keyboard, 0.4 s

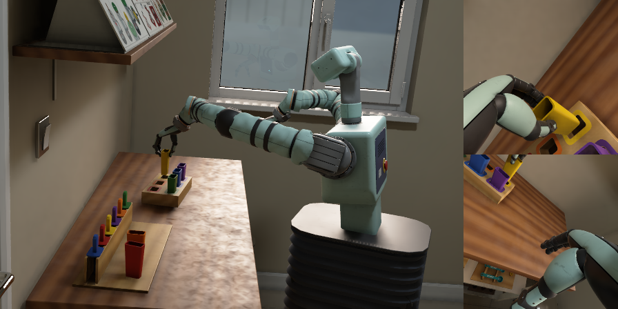R 160 527 2169, 0 100 0, -93 0 36, 81, tips 13 -10 103, 18 89 104, 3 90 105. L -189 562 2054, 0 100 1, 99 0 -13, 20, tips 13 -24 104, 20 -56 105, 6 -56 105. Base. Camera 691, 2 26 97, 100 -8 0

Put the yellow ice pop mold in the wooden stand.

L> d1 f8 e1 x14
